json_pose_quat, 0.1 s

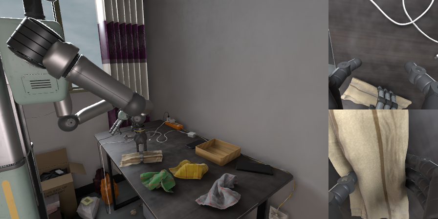R 451 68 748, 1 1 -100, 35 94 1, 73, tips 0 -50 145, 23 40 147, 0 42 147, -23 43 147. L 422 276 840, -1 0 -100, 99 15 -1, 69, tips 0 44 145, 23 -102 129, 0 -43 147, -23 -103 129. Base. Camera 146 -873 1255, 43 87 -23, 89 -45 -4
{"right": {"position": [0.451, 0.068, 0.748], "rotation": [0.003, 0.176, 0.984, 0.004], "gripper": 0.073, "thumb": [0.000, -0.050, 0.145], "index": [0.023, 0.040, 0.147], "middle": [0.000, 0.042, 0.147], "ring": [-0.023, 0.043, 0.147]}, "left": {"position": [0.422, 0.276, 0.840], "rotation": [0.002, -0.654, -0.757, 0.004], "gripper": 0.069, "thumb": [0.000, 0.044, 0.145], "index": [0.023, -0.102, 0.129], "middle": [0.000, -0.043, 0.147], "ring": [-0.023, -0.103, 0.129]}, "base": [0.000, 0.000, 0.000]}

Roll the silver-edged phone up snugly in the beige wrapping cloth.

{"right": {"position": [0.447, 0.067, 0.747], "rotation": [0.001, 0.244, 0.970, 0.003], "gripper": 0.059, "thumb": [0.000, -0.043, 0.145], "index": [0.023, 0.037, 0.146], "middle": [0.000, 0.037, 0.146], "ring": [-0.023, 0.038, 0.147]}, "left": {"thumb": [0.000, 0.045, 0.145]}}
